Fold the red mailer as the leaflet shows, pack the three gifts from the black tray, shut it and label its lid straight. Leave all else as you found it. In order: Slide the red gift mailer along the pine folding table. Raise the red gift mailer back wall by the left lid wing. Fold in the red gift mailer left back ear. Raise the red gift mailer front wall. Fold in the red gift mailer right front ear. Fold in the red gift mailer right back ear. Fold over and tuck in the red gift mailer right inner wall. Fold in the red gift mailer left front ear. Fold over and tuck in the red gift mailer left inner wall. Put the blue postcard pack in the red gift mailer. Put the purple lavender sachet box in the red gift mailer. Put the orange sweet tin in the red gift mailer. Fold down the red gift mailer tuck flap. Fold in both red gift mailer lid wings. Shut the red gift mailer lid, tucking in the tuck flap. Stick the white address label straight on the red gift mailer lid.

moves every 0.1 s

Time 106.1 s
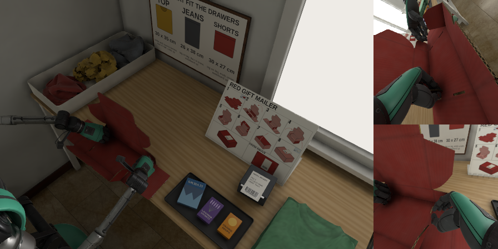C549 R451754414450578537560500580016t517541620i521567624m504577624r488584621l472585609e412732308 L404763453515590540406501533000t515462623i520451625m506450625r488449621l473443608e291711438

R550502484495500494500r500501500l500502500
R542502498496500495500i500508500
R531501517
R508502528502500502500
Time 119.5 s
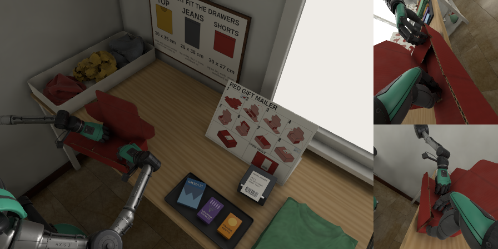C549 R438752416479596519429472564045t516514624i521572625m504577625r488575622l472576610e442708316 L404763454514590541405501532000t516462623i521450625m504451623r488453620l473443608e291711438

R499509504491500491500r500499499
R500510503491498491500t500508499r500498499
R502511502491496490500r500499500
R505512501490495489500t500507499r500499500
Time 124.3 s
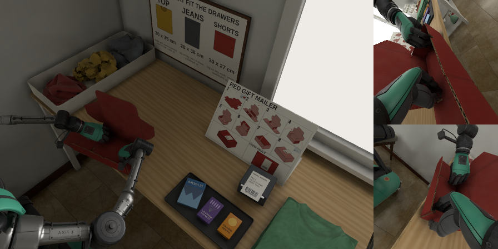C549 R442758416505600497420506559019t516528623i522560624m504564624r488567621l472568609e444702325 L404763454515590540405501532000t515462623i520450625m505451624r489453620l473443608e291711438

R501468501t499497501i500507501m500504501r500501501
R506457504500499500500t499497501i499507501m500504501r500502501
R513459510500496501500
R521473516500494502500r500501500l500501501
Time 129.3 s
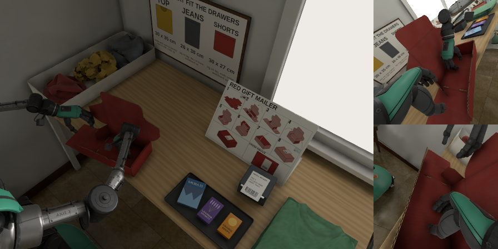C549 R434762435514598487430519569037t515519624i521570624m504573624r488575622l473577610e436701346 L387739454525597496407523471060t515491624i521416626m504416625r488415622l473413609e269702437

Rm499506503 L488501501487487495500
Ri501513503 L488502500487487495500
Ri501513502 L487504499487487496500
Ri501514502m499506502 L486506499488486497500
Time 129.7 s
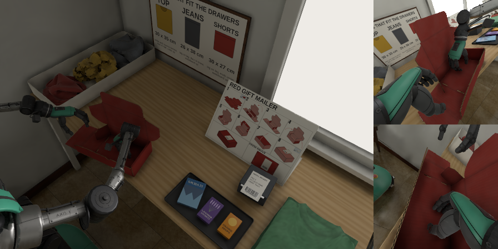C549 R434761435514598487430519569038t515519624i521571626m504574626r488575622l473577610e436701345 L382740453534593484416522450060t515491624i521416626m504416625r488415622l473413609e261699434

Ri501515501 L484509498488486498500
L484512495488485498500
Ri500516501 L485514494489485498500
Rm498506502 L486516493489485498500
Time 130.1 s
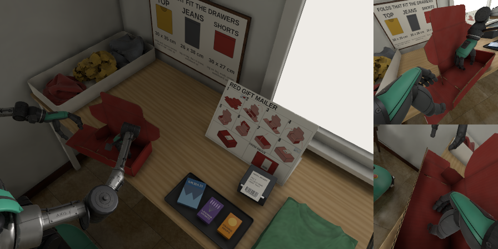C549 R434761434514598487430519569039t515519624i521572626m504574626r488575622l473577610e436701345 L375744450541588477430515431060t515491624i521416626m504416625r488415622l473413609e254698429

Ri500516501 L486517494488485498500
Ri501517500m499506501 L486517493488485498500
L485516493488485498500
Ri501517500 L485516493488485498500
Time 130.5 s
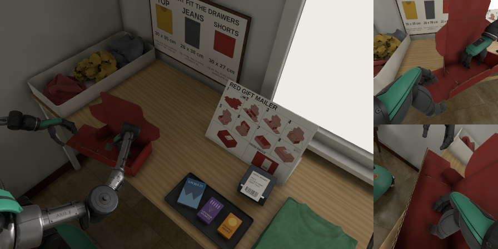C549 R434761434514598487430519568039t515519624i521573625m504575625r488575622l473577610e436701345 L369750446550582473447504415060t515491624i521416626m504416625r488415622l473413609e249701420

Ri501517501m499505502 L485517493489485498500
R500511499i501518501 L487516494490486498500
L492511496493491499500
hold
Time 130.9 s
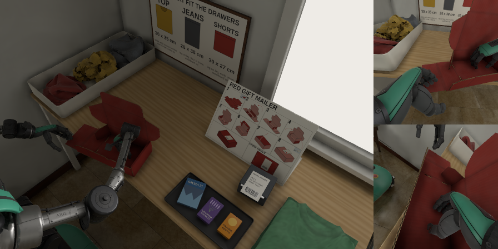C549 R434761434514598487430519568040t515519624i521573625m504575625r488575622l473577610e436701345 L364755443558577472463494407060t515491624i521416626m504416625r488415622l473413609e246706409

Ri501518501m499504502
Ri501519501
Rm499504503
hold
Ri501519501 L501501502
Ri501519501m499504502 L501501503
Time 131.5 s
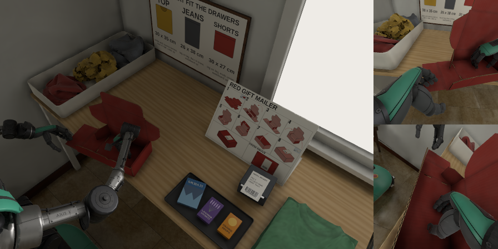C549 R434761434514598487430519568040t515519624i521574625m504575626r488575622l473577610e436701345 L364755443558577472464493407060t515491624i521416626m504416625r488415622l473413609e246706409

hold
hold
hold
Le501505495
Le504515483
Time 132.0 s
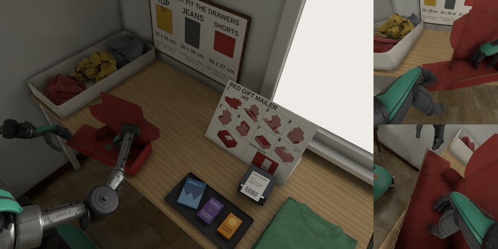C549 R434761434514598487430519568040t515519624i521574625m504575626r488575622l473577610e436701345 L364755444558577472463493407060t515491624i521416626m504416625r488415622l473413609e246707408

Le508523473
L501501502e511526468
Le514526467
Rm499503501 Le517525466
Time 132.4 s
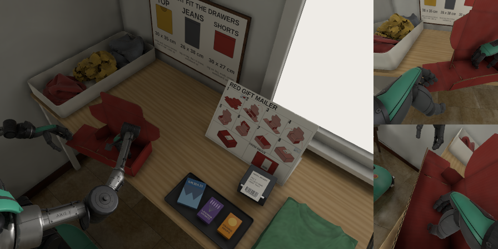C549 R434761434514598487430519568040t515519624i521574625m504575626r488575622l473577610e436701345 L364755444558577472463493407060t515491624i521416626m504416625r488415622l473413609e251717397

Le520524466
L501501502e523523466
Le526521466
L501501502e530519466
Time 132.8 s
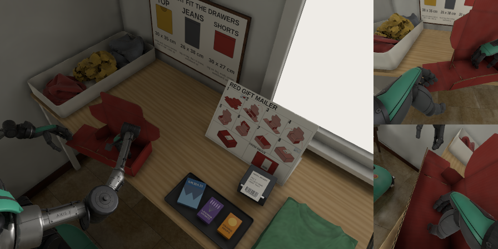C549 R434761434514598487430519568040t515519624i521574625m504575626r488575622l473577610e436701345 L364755444558576471463493407060t515491624i521416626m504416625r488415622l473413609e260726383

Le527515472
hold
hold
hold
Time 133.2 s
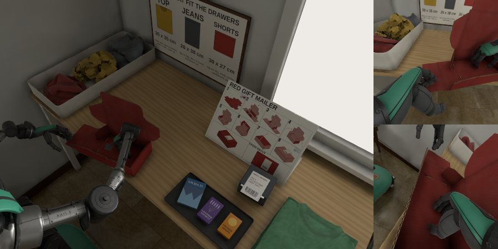C549 R434761434514598487430519568040t515519624i521574625m504575626r488575622l473577610e436701345 L364756444558577471463493407060t515491624i521416626m504416625r488415622l473413609e267730376

Rm500502500 L517503496500499500500
L534505491499498501500t500503500i500498500m500497500r500497500l500497500e523511501
L542505494498497501500i500497500l500499500e528512510
L538504503498496501500l500498500e523509521
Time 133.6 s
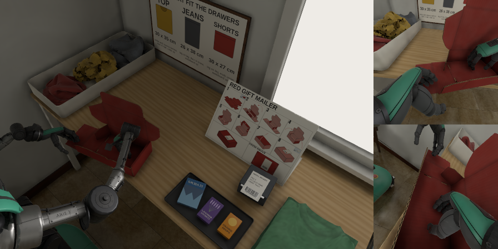C549 R434761434514598487430519569041t515519624i521574625m504576625r488575622l473577610e436701345 L374757441558577472465492407064t515493624i521414626m504414625r488413622l473411609e274733377

Ri500518500 L529503515497496501500t500505500i500495500m500495500r500495500l500496499e522507525
L521503524497497502500
Rm500501500 L517502525498498501500l500497499
Rm500501501 L517501521t500503500i500498500m500498500r500498500l500498499
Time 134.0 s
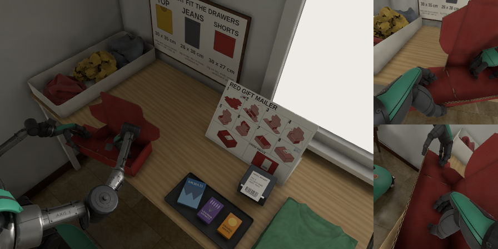C549 R434761434514598487430519568040t515519624i521574625m504575625r488575622l473577610e436701345 L384758449558577472469488406073t515498624i521409626m504409625r488409622l473408608e283736387

Rm500501501 L523500516501501500500t500502500i500498499m500498500r500498500l500497499
L532500511503503499500t501502500i500497499m500497500r500497500
Rm501500501 L539499502505506497500t502504500i500495500m500495500r500495500l499495498e517499522
Ri499519501 L541498493507508497500t502504500e512498521
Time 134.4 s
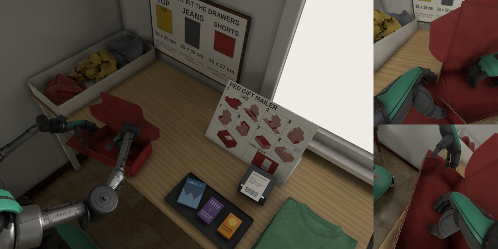C549 R434761434514598487430519568040t515519624i521574625m504575625r488575622l473577610e436701345 L396757452558577472465492407081t513502624i521405625m504406625r488405622l473404607e291736395

L536498485506508497500
L528499483504506497500t503502501
L504498496502503498500t504500501
L477497513t504501501
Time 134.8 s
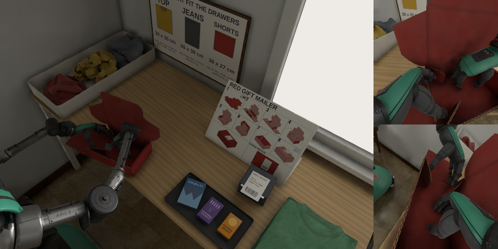C549 R434761434513598487429519568040t515519624i521574625m504575626r488575622l473577610e436701345 L405756448558577472456500410085t515504625i521404626m504403625r488403622l472402606e294736398

Ri500520501 L457496519499500497500t502501500
L451497513497500495500t500493501i500503500m500502500
L450498506496500493500t499483501i500508501m500505500
Ri500520500m499500500 L452498500496500492500t498502499i500499500m500499500
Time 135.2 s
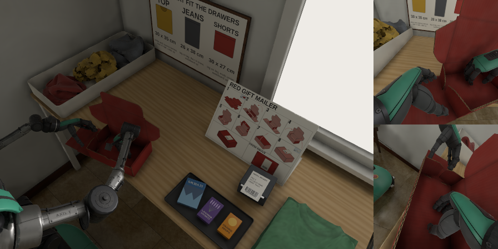C549 R434761434513598487430519568040t515519624i521574626m505575626r488575622l473577610e436701345 L387754453562572470457500410076t516497626i521407626m504405625r488403622l472402606e276732397

Rm499500499 L458499488494499490500t499506498m500498500
L464501475492498488500
L470503465491497487500
Ri500521499 L475504460491497487500
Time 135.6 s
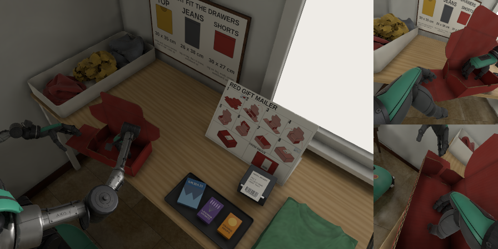C549 R434761434513598487429519568040t515519624i521574626m504575625r488575622l473577610e436701345 L371753443574558467459499409084t515503624i521404626m504404625r488403622l472402606e258725385

L478504457491496486500
L479504459491496487500
L486503474494498492500
hold
